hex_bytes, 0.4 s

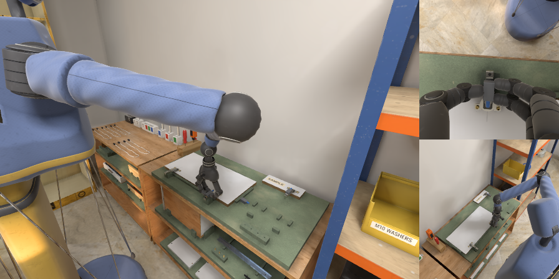R -9 688 855, 0 100 0, -72 0 69, 13, tips 0 -19 157, 15 16 159, -15 17 159. Base. Camera 751, 0 40 91, 100 1 0

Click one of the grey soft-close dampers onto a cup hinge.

7FF80B84A800800800FFC800800800800800800800800800800800800
